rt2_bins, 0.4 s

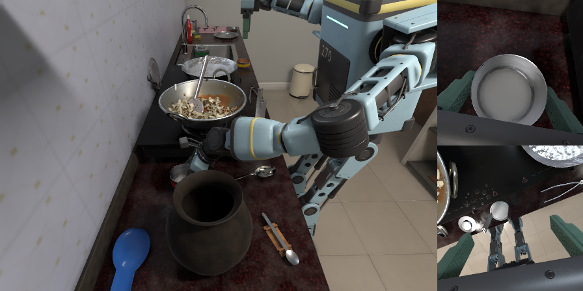R 381 -196 1204, 1 1 -100, -18 -98 -1, 108. L 623 294 875, 62 -11 -78, -17 -99 0, 93. Base. Camera 510 864 1453, -1 -78 -62, -100 2 -1

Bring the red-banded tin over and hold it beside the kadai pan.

0 128 128 128 128 128 128 5 113 128 132 128 128 128 54 128 128 128
